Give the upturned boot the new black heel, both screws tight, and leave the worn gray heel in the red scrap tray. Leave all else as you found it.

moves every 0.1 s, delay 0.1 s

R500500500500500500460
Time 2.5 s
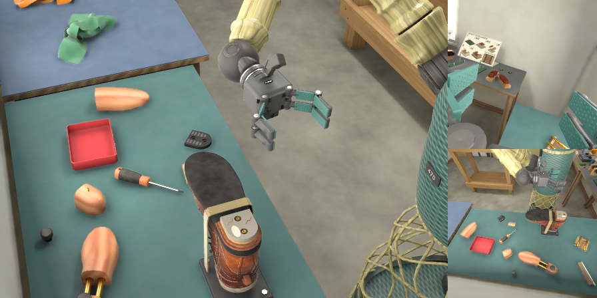C543 R535672448550507413413502450112e552625600

R493499504499499507460
R482498510497498518460
R471503517494495529466
R460512523492492539500
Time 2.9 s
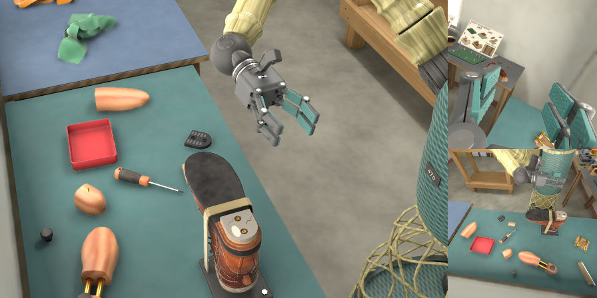C543 R529671451550513414416484449065e553625601

R453520526491489544500
R453523527491485545500
R453526527491482545500
R452527527491480544500
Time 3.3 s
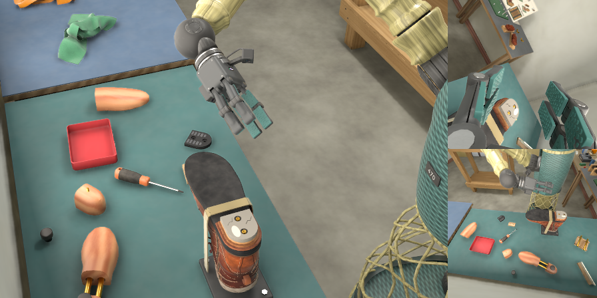C543 R509680463550535421456431442060e550630602

R452528527491478543500
R452530527492475541500
R452530527493472540500
R453531527493470539500
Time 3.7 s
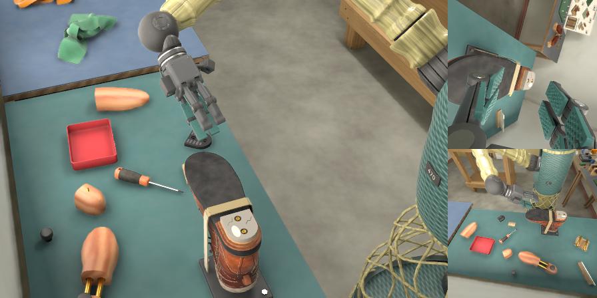C543 R488693476547557432527418450060e543638601

R453531527493468537500
R453532527494465535500
R453534526495463532500
R453534526496462530500e479525484
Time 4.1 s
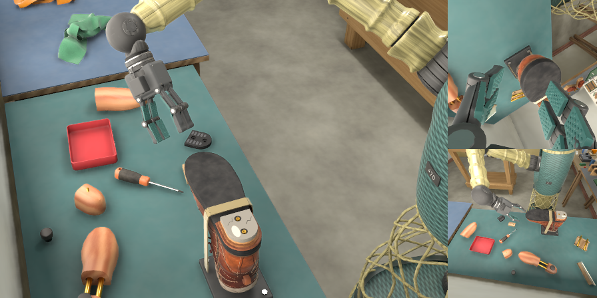C543 R469705487542573446578441481060e535647597

R454534527496460529500
R454535527497458526500
R455535526498457523500
R457535524499456521500
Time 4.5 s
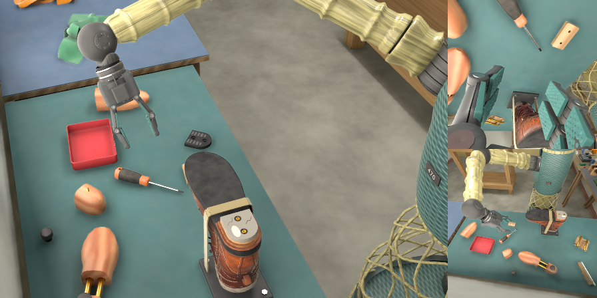C543 R449720500535586464590478537060e526658589

R461535523500459518500
R465535521501461515500e485522479
R473532516502467511500
R483528510502477507500
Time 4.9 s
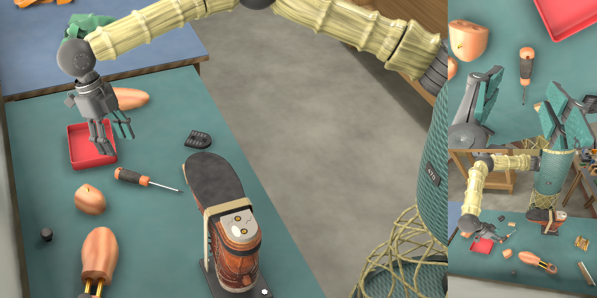C543 R430737512527595486548499588060e519667579

R493518505501486504500
R498508501
hold
hold
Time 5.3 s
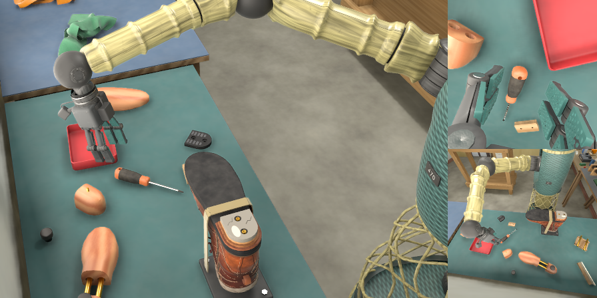C543 R426743515525596491532500595060e517671576

hold
R501499499
hold
R501499498
hold
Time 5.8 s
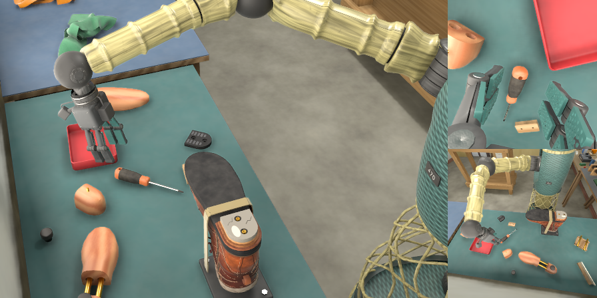C543 R426743514525597491532500595060e517671576

R501499499
hold
hold
R510506496
R520514492
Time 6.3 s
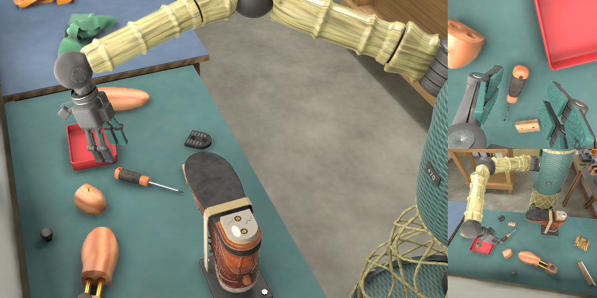C543 R427743514525597491532500595060e517671576

R526520489
R528523488e505504516
R522525491500500500500e502508512
R513524495
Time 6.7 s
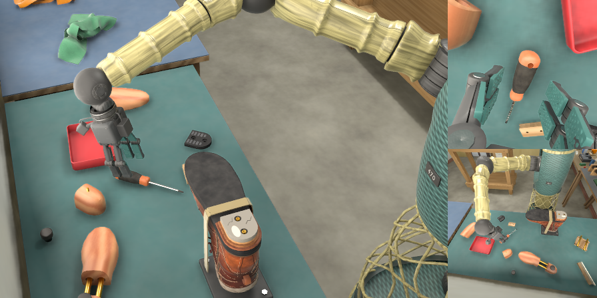C543 R438753509524597492532500595060e519671582

R506519498
R503513499
R501506499
hold
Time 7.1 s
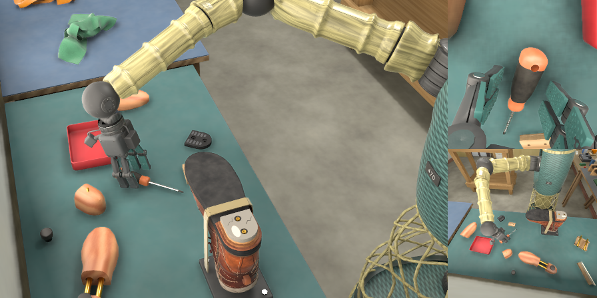C543 R440760508524597492532500595060e519674584

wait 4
R500499500
hold
hold
hold
R500500500500500500460
R500500500500500500460
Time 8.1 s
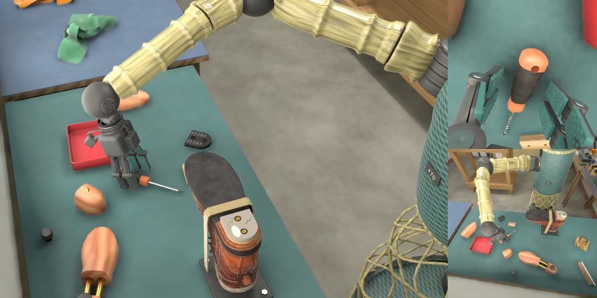C543 R440760508524597492532500595060e518674584

R500500499500500500460
R501499499500500500460
hold
hold
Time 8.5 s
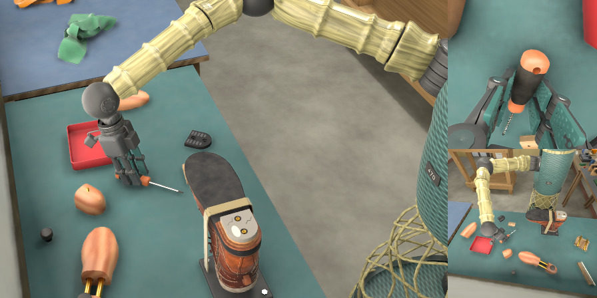C543 R440761508524597492532500595030e518674584

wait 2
R502486502
R507471505
R517458506e513480518
R527453505e517478524
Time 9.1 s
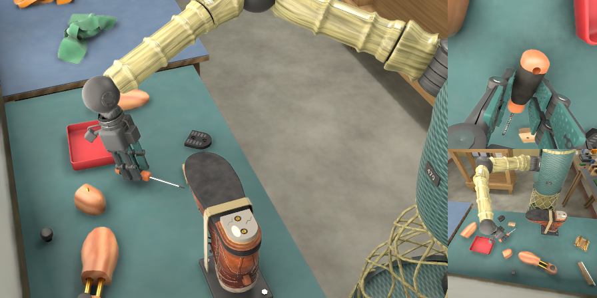C543 R441755509524597491532500595030e520671586

R536453502e519476525
R542455498501501499500
R546457494502506499500
R548459490504511498500
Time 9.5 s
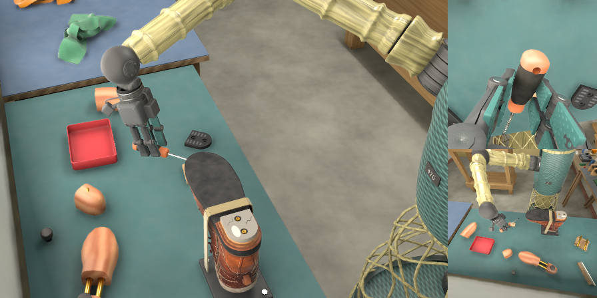C543 R456735510523597492533500595030e529660596

R549463488505516497500e519474512
R550465485506520497500e518474508
R550466482508524498500e518470503
R550467480509528498500e518467497
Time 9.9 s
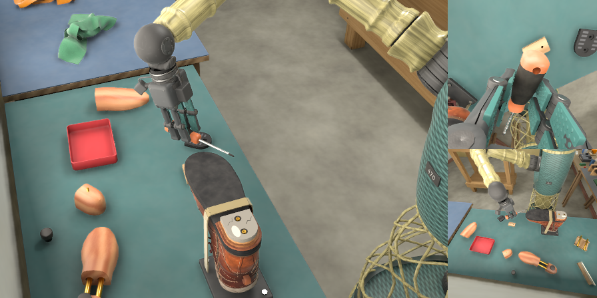C543 R477719505523597493554493584030e538648602

R550468477510531498500e518464492
R550470475511533498500e519461486
R549471473511535498500e520458481
R549472470511538498500e522456476
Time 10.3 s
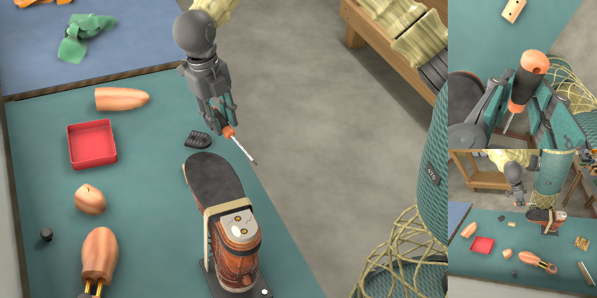C543 R499705495522597497585482550030e546632599

R547473467512540499500e525453469
R546474465513541500500e528451463
R545475462513542500500
R543477460513544501500
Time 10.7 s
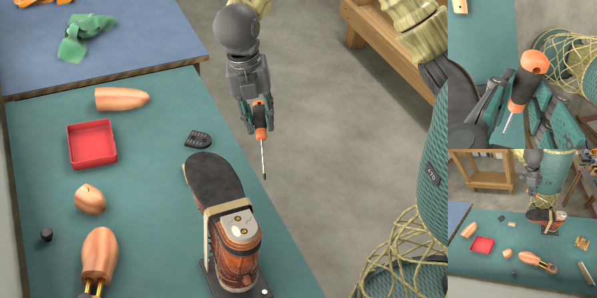C543 R517695484522598500598478498030e558611586

R539479456513545502500
R535481453513544502500e541458438
R527486454511540502500e536468439
R518491457509534502500e531477441
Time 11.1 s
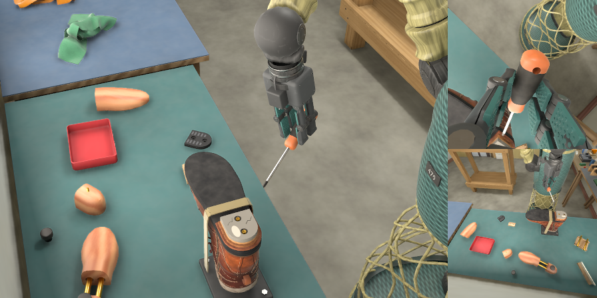C543 R537684463522597506569489429030e575590561

R507496464506524502500e519487452
R499501472504515501500e507496465
R496502485501507500500e501499482
R498501496500502500500e500500495
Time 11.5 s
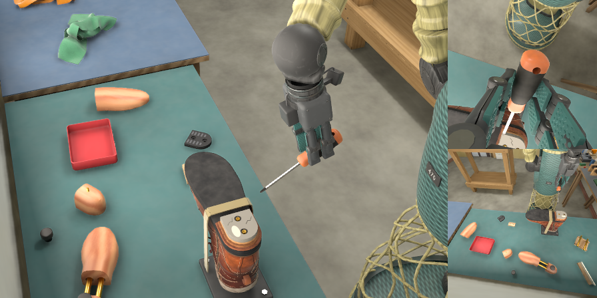C543 R542682448522597508539499408030e584584540

Re500500501
hold
R500501499
R501508496
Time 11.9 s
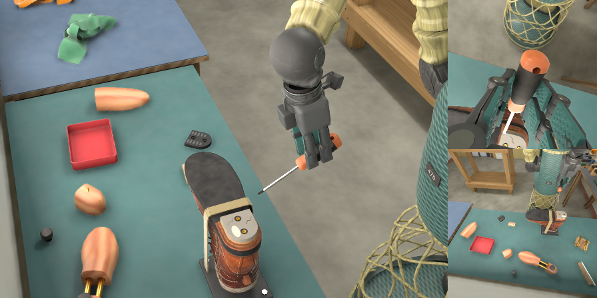C543 R541682446522597508535500406030e584584538

R501517494
R500522492
R499520491
R493511492500501501500
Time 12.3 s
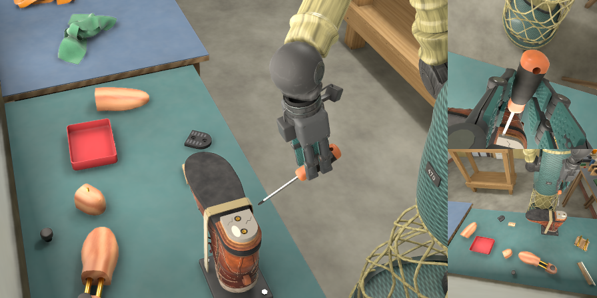C543 R541689443522597508536500407030e581585535

R488501493499501502500
R487493495499500502500
R487488495498500503500
R484485493497500506500e505497503
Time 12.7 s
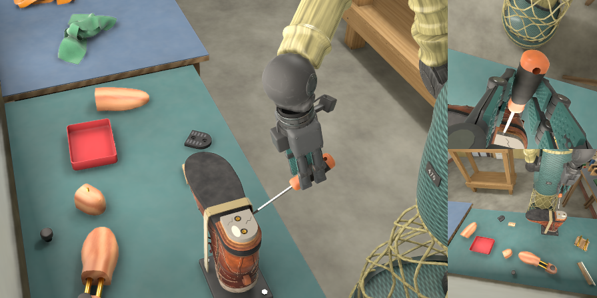C543 R538691441522597508535500406030e579586531

R482484492496499508500e506497503
R480484491496498508500e506497502
R479486491496498508500e503498502
R480487492496499507500e502499500
